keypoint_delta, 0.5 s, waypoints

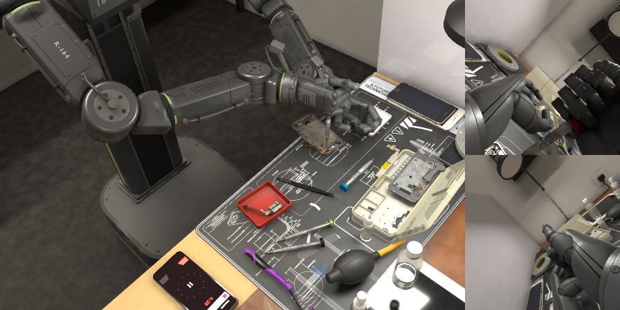R 174 606 691, 94 6 34, 34 -3 -94, 0, tips 46 84 65, 19 39 47, 4 38 45, -11 35 39, -24 37 53. L 167 677 627, -20 0 -98, -98 0 20, 12, tips 14 -22 90, 14 -57 92, 5 -36 62, -9 -34 55, -18 -33 50. Base. Camera 763, -8 75 66, 99 11 0

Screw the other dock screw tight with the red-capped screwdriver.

R500501500500499500500499500t500500500i501502500m500502500r500501499l500501500 L483499552528500492519500499t500500500i500500500m500500500r500500500l500500499 B500500500
